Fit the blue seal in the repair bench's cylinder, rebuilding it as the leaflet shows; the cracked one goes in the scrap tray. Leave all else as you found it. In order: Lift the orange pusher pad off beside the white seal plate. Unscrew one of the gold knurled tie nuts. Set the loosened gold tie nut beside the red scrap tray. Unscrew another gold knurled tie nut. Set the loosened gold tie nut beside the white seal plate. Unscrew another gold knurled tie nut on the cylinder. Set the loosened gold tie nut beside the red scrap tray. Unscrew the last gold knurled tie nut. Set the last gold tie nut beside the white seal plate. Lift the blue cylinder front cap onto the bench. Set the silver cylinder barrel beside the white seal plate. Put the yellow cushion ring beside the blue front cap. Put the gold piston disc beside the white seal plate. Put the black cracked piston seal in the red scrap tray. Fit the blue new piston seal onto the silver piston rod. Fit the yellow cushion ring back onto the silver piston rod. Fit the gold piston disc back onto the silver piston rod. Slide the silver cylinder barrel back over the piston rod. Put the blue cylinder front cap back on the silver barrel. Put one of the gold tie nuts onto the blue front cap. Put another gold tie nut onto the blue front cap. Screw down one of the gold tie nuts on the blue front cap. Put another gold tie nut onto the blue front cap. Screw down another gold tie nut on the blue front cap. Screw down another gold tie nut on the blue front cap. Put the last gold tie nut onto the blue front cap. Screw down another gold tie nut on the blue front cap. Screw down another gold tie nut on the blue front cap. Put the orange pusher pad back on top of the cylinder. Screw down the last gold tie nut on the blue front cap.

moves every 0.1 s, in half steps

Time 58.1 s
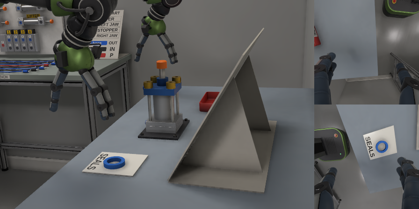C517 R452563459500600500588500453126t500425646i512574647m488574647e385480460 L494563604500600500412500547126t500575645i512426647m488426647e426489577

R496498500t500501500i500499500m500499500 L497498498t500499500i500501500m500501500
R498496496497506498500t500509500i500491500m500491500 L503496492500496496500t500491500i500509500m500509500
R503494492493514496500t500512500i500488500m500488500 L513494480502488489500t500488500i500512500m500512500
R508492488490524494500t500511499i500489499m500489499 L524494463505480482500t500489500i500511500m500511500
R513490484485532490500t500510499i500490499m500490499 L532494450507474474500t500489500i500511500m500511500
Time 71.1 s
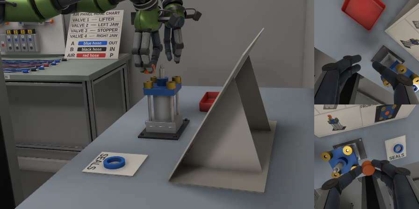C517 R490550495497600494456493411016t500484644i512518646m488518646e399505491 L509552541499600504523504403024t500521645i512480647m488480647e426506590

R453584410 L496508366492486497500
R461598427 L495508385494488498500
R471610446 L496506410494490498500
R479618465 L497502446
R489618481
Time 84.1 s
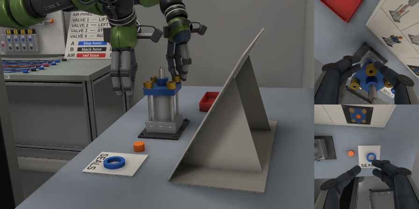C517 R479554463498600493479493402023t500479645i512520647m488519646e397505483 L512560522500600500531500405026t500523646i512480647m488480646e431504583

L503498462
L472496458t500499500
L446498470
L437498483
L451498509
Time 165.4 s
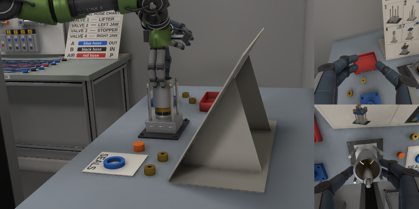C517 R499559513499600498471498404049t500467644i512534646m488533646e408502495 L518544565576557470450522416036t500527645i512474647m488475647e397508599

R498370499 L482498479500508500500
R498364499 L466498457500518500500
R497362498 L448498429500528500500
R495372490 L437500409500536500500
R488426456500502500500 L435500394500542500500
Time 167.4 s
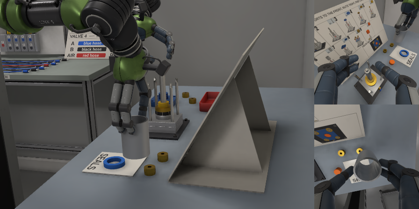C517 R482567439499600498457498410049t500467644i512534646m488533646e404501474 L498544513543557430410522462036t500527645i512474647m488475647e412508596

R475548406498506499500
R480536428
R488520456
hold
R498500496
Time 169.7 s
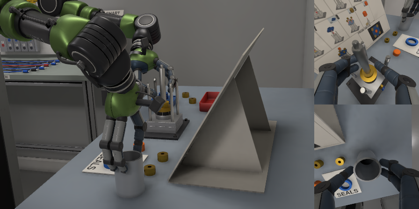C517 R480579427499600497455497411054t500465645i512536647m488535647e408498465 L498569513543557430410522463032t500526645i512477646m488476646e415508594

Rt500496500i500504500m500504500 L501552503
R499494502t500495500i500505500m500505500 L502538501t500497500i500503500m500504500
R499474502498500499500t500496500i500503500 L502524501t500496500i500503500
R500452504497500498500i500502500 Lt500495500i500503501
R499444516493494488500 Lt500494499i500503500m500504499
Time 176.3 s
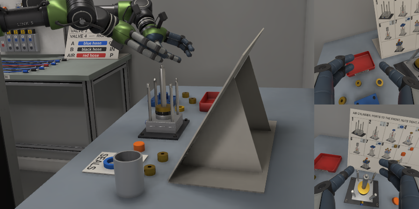C517 R499544514584550479486483402053t500464646i512535647m488535647e365508492 L517551563576552460445519419054t500536646i512465647m488465647e399508599

L506424516492468497500
L503452509
L502476504498490499500
hold
hold
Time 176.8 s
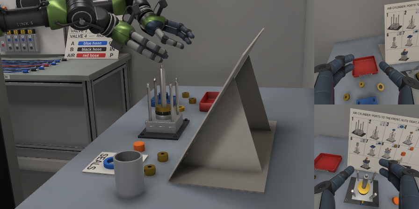C517 R499544514584550479486483402053t500464646i512535647m488535647e365508492 L518543565580550468455517412054t500536646i512465647m488465647e395508599

L497498501
hold
hold
hold
L497500501
R497498498
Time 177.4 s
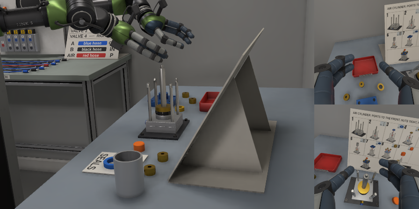C517 R499544514584550479486483402053t500464646i512535647m488535647e365508492 L518543565580550468455517412054t500536646i512465647m488465647e394508599

hold
hold
R497498501 L496498500
hold
hold
R499524502
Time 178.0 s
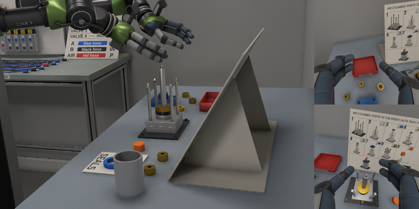C517 R498544513584550479486483402053t500464646i512535647m488535647e364508492 L517543565580550468455517412054t500536646i512465647m488465647e394508599

R499552502501500498500
R499586502
R499604502
R497614501
R497614501
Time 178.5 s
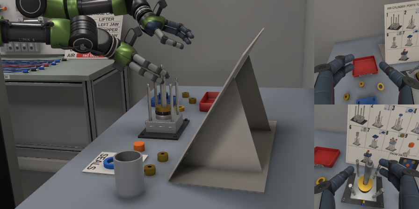C517 R499561514584550480486483402053t500464646i512535647m488535647e367508492 L518544565580550468455517412054t500536646i512465647m488465647e394508599

R497598498
R497580498
R498558499
R497542501
R497524501
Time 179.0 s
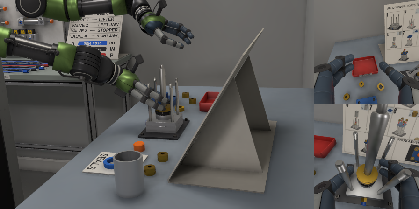C517 R499577514584550479486483402053t500464646i512535647m488535647e373509493 L518543565580550468455517412054t500536646i512465647m488465647e394508599

hold
hold
Rt500504500i500496500m500496500
Rt500505500i500490500m500490500
Rt500505500i500495500m500495500
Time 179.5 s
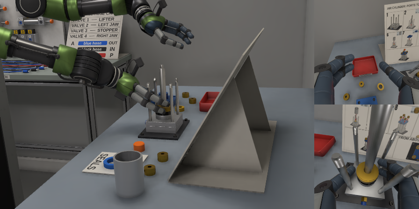C517 R499579514584550480486483402047t500467646i512532647m488532647e374509493 L517543565580550468455517412054t500536646i512465647m488465647e394508599

Rt500505500i500502500m500500499
R499500502t500505500
Rt500503499i500495499m500496499
Rt500504498i500490498m500492499
Rt500507498i500488498m500489499
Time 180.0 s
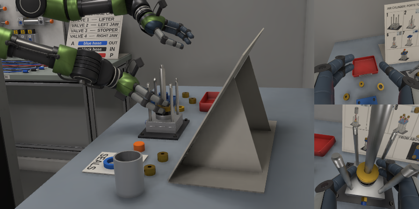C517 R499579514584550480486483402041t500471645i512527646m488531646e374509493 L517543565580550468455517412054t500536646i512465647m488465647e394508599

Ri500493499
Ri500497500
Ri500499500
Rt500508498
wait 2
R499498502
R499492502
R499480502
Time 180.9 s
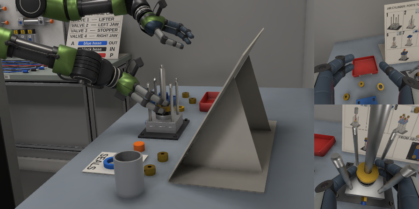C517 R499579514584550480486484402039t500471645i512526645m488531647e374509493 L517543565580550468455517412054t500536646i512465647m488465647e394508599

R499458502
R500434500
R500414500
R500402500
R498396499t500506499i500497500m500490498
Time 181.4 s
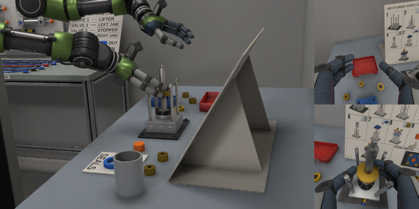C517 R499566514584550480486484402039t500472645i512524645m488531647e369509492 L517543565581550468455517412054t500536646i512465647m488465647e394508599

R498392499
R497392498t500507499i500497500m500489498
R498398492 L496498495
R495432459 L488496474
R493470422500502500500 L479496448500498500500
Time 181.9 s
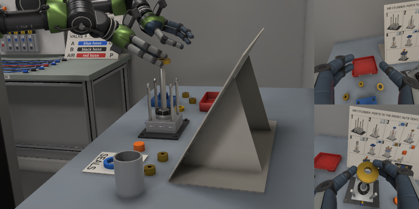C517 R499545512584550480486483402037t500472645i512521645m488531647e364508492 L517543564580550468455517412054t500536646i512465647m488465647e394508599

R490506389 L468494417
R491526373500504500500 L458492395500496500500
R489536365 L452490379498496499500
R489540365498504499500 L450490375498496499500
R490546368498504499500 L451490373498496499500
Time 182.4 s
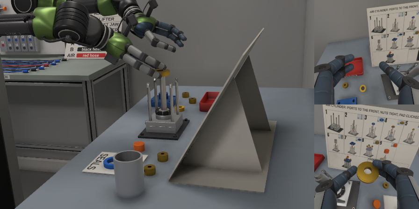C517 R497550486584550479485484403037t500472645i512521645m488531647e363508495 L509542543581550471458517411054t500536646i512465647m488465647e390507604

R492556376 L452490374498496499500
R494576391500506500500 L452490374498496499500
R494596410 L454492380
R493614441 L458506402500498500500
R496622466 L469518430
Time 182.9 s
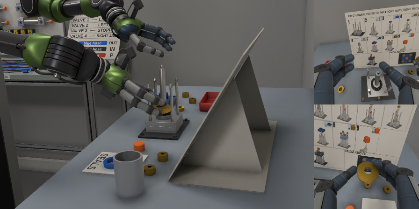C517 R496567464584550477482484403037t500472645i512521645m488531647e372509494 L500541517583550474461517410054t500536646i512465647m488465647e397508606

R496610488 L482520462
R497588498 L491512485
R496552502499502502500
R496524502
hold
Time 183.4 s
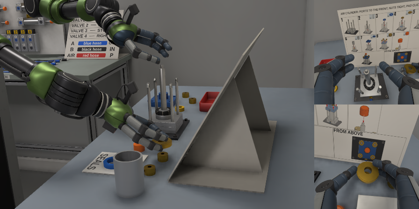C517 R496584462583550476482483403037t500472645i512521645m488531647e379508490 L498544512583550474461517410054t500536646i512465647m488465647e399508605

hold
hold
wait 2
R499498502
R501498503 L501498503
hold
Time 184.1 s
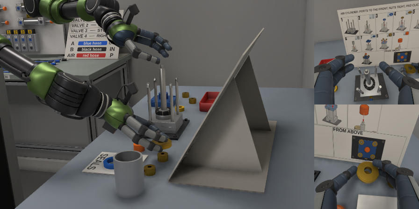C517 R496585462583550475481483403037t500472645i512521645m488531647e380508490 L498544512582550474461517410054t500536646i512465647m488465647e399508605

hold
hold
R499512502 L497520501
R499524502501500503500 L497542501
R499530502 L497570501
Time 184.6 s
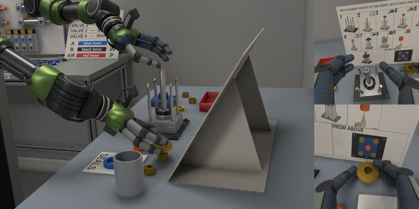C517 R496587462583551475481483403037t500472645i512521645m488531647e381508490 L498548512582550474461517410054t500536646i512465647m488465647e399508605

R500524500t500506499m500491498 L499586502
R499516502t500502500m500497500 L498600503
Rt500499500i500501500m500501500 L496604502
Rt500498500i500502500m500502500 L496600502
Rt500497500i500504500m500503500 L497594501
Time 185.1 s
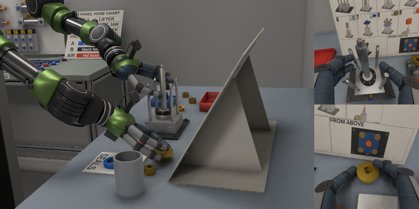C517 R496590462582551475482483403040t500470645i512522645m488533647e383508489 L498569512583550474461517410054t500536646i512465647m488465647e402509602

Rt500496500i500505500m500504500 L499578502
R498496499t500495500i500511501m500505500 L499558502
R494476498i500510501m500502499 L499544502
R481456497m500499499 L497532501t500496500i500504500m500504500
R448454493 L497520501t500495500i500505500m500505500
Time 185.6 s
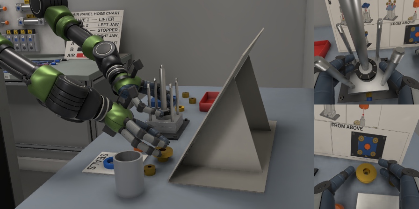C517 R495586462582552476482483403052t500465645i512533646m488536646e381508490 L498581512583550474461517410051t500534646i512467647m488467647e406509598

R412466486499500497500t500499500i500502500m500499500 Lt500495500i500505500m500505500
R382478481 Lt500499500i500501500m500501500
R375484479 Lt500497499i500502499m500502499
R393500481499500497500 L499500502t500493498i500505499m500505499
R423516486 Li500505499m500506499
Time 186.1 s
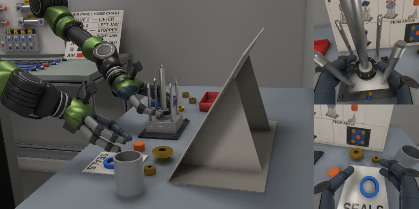C517 R472583458583550476482483403053t500464645i512535646m488535646e365508500 L498581512582550474461517410043t500530645i512472646m488469646e407509598

R458520492 Lt500492498i500506499m500509498
hold
L499492502i500503500m500510499
L499480502t500493499i500501501
L497460501
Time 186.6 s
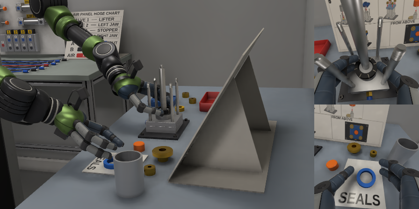C517 R469585457583550476482483403053t500464645i512535646m488535646e364508501 L498580513582550474461517410040t500529645i512474646m488469647e406509598

L497438501
R496498502 L498418499i500501499m500508498
L500404500t500495499i500500499m500507498
L499398502500498500500t500496500i500499500m500506499
L498398503t500497500i500499500m500506499
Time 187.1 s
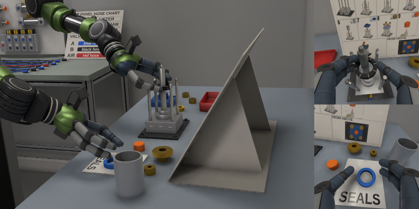C517 R468585457583550476482483403053t500464645i512535646m488535646e364508502 L498562512582550474461517409041t500529645i512474646m488469647e402509603

L498398503t500495499i500501500m500508498
L501398503
L508400510501500503500i500502500m500508499
L518412524501500506500m500507499
L541458548503500509500t500496499
